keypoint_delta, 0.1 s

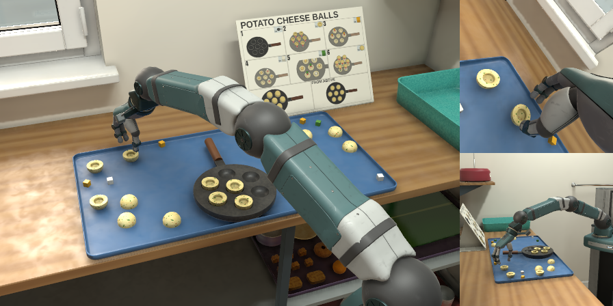R -255 715 1080, 0 100 0, -65 0 76, 44, tips 14 17 124, 24 76 125, 7 76 125. Base. Camera 775, 0 57 82, 100 -1 0

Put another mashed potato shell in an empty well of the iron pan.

R501519499503500496495500505t501497500i500503500m499503500 B500500500
